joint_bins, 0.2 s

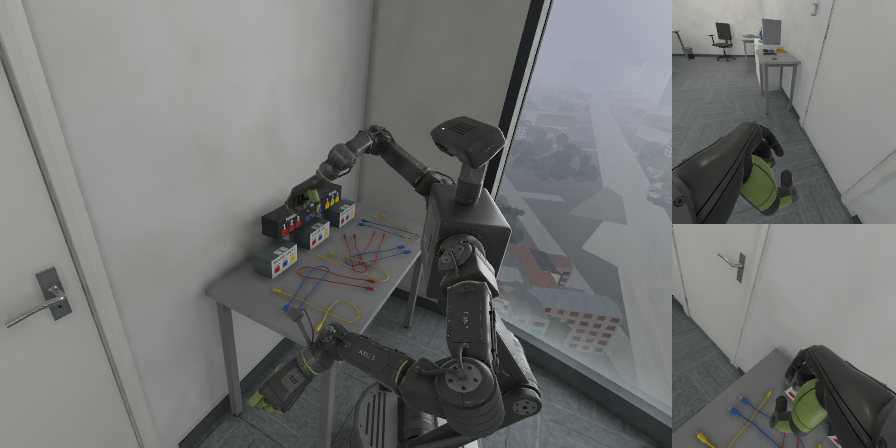R joints 119 30 -97 107 -99 76 -93, 488 -36 1123, 1 17 -99, 100 -6 0, 15, tips 17 26 106, 17 68 107, 6 44 74, -10 40 66, -22 39 59. L joints 45 84 -68 121 18 -62 146, 475 427 901, 60 -22 -77, -35 -94 0, 11, tips 17 -28 106, 18 -66 108, 6 -43 74, -10 -40 66, -22 -39 60. Torso joints 409. Base. Camera 255 921 1609, 12 -88 -46, -99 -16 5

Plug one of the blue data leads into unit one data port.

112 130 119 141 106 118 149 36 129 128 129 128 129 130 128 128 128 128 128 128 128 128 128 128 128 128 128 128 128 128 31 128 128 128 128 128 128 128 128 128 128 128 128 128 128 128 128 128 128 128
